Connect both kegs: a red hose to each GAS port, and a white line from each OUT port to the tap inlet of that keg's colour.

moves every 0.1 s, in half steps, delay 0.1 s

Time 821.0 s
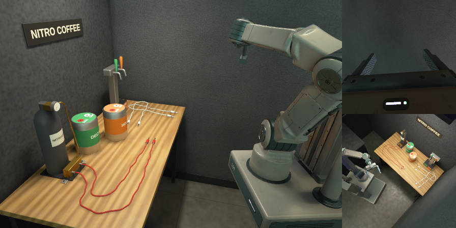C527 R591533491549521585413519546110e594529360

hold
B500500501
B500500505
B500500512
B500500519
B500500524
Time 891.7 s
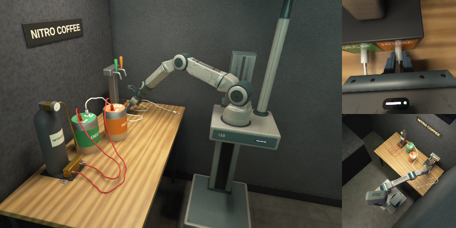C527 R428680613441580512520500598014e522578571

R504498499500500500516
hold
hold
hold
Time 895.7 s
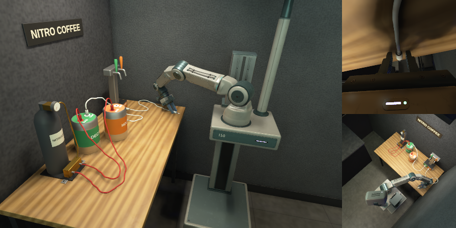C527 R516684617554576463557500582030e521592574

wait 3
R497508496
hold
hold
R493484489501500506500
R486456482504498513500
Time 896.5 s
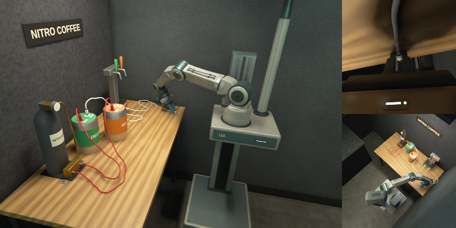C527 R517684617554576464556500583014e521592574

R474430468509496521500
R464422453513494528500
R451424439514492532500
R444432430514492534500
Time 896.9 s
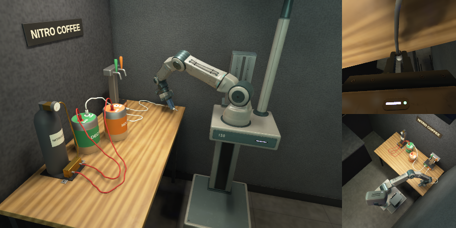C527 R511672611543585470554503584014e521572565

R439440426514492536500e522396420
R435442425516492536500
R433444427516492534500
R431442427514494534500
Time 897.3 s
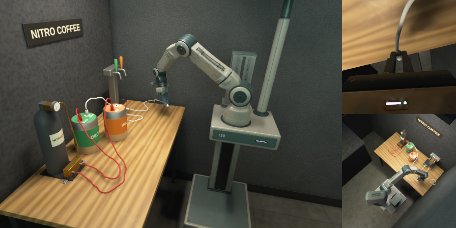C527 R499659596520596482547506588014e525549548

R428442428514494536500
R428442430514492536500
R426442432514492536500
R424442432514492536500
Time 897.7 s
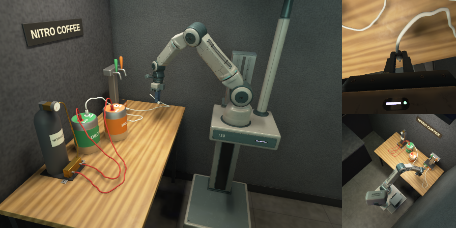C527 R484647580495600493541508591014e535534535

R422442434516492536500
R420442433516492536500
R418444435514492534500
R415444437514492534500
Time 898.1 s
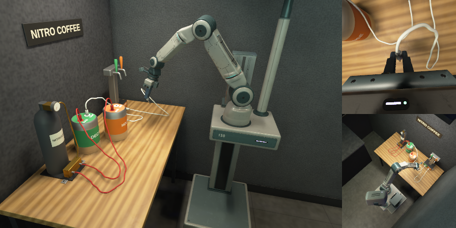C527 R467635566470595503533508594014e543526526

R413448437516492536500
R411452436516492536500
R407458438514492536500
R405466441514492536500
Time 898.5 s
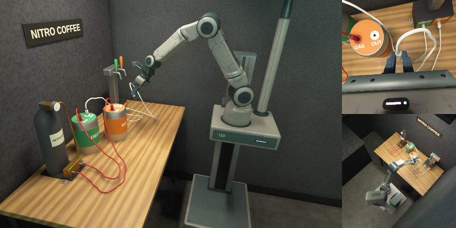C527 R449624553446584510526505596014e546523520

R414482449512494532500
R429500459511496526500
R453516474508496519500
R475526487505498511500
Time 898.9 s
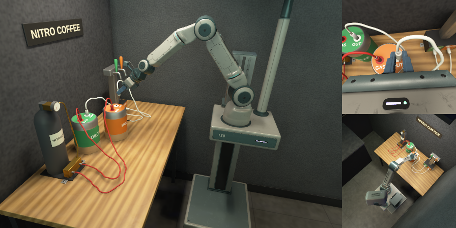C527 R430620542429569515521501598014e541527520

R492518497
R498506498500498502500
hold
R502500502500500500500
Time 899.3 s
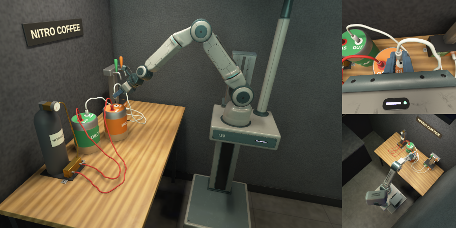C527 R427623540425565515520500598014e538529524

hold
hold
hold
hold
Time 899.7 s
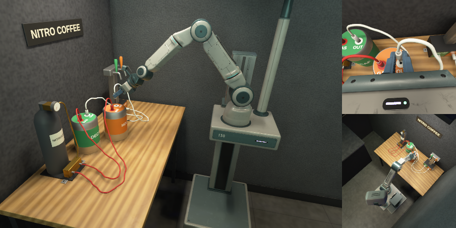C527 R427623540425564515520500598014e538529524

hold
hold
R502508502
R504514502
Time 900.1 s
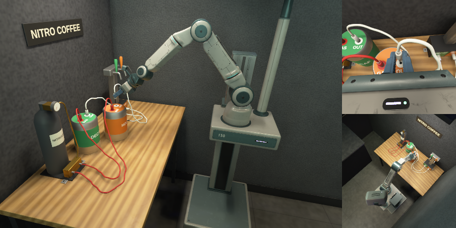C527 R427623540425565515520500598014e538529524

R502518500
R502514500
R500512500
R500510500
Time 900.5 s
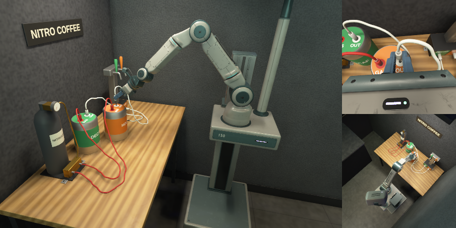C527 R428627540425565515520500598014e537530526

R500510502
R500508500
R500506500
hold
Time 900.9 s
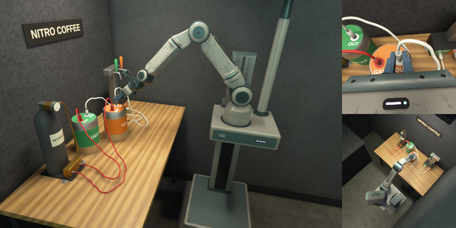C527 R428629540425565515520500598014e536531527

hold
hold
R500510500
R500520500
R500526500
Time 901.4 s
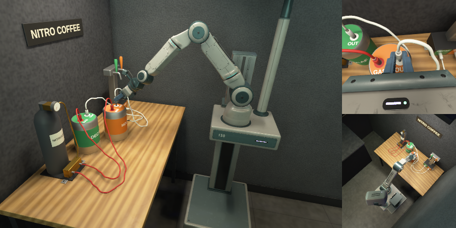C527 R428630540425565515520500598014e536532528

R500532500
R500534500
R500540500
R500550500
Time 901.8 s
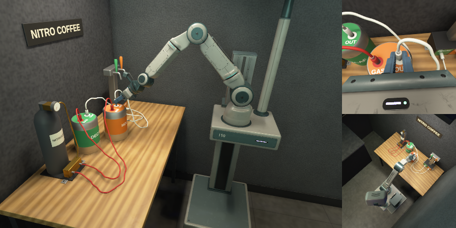C527 R428632540424563516520500598014e534534530

R500556500
R500542500
hold
hold
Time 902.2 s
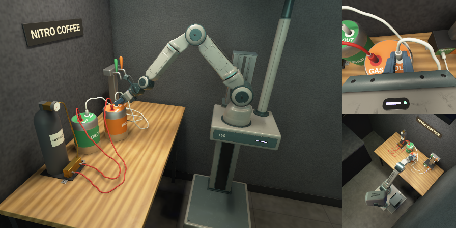C527 R428636540423561516520500598014e532536532

hold
R502522500
R502512500
R502504500
